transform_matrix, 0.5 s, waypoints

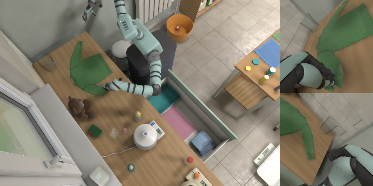R 369 -383 475, 0 0 -100, 100 0 0, 81, tips 13 -10 103, 18 89 104, 3 90 105. L 579 213 342, 0 0 -100, -58 81 0, 0, tips 12 -33 105, 18 -43 106, 3 -41 105. Base. Camera 732 912 1883, -20 -32 -93, -82 57 -1
right matrix: 0.000 1.000 -0.002 0.369 1.000 0.000 0.001 -0.383 0.001 -0.002 -1.000 0.475; gripper: 0.081; thumb: 0.013 -0.010 0.103; index: 0.018 0.089 0.104; middle: 0.003 0.090 0.105
left matrix: -0.811 -0.584 -0.004 0.579 -0.584 0.811 0.000 0.213 0.003 0.002 -1.000 0.342; gripper: 0.000; thumb: 0.012 -0.033 0.105; index: 0.018 -0.043 0.106; middle: 0.003 -0.041 0.105
base: 0.000 0.000 0.000

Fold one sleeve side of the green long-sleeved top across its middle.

left matrix: -0.801 -0.598 0.001 0.578 -0.598 0.801 -0.002 0.166 0.000 -0.002 -1.000 0.398; gripper: 0.001; thumb: 0.018 -0.074 0.080; index: 0.015 -0.016 0.090; middle: 0.005 -0.030 0.098
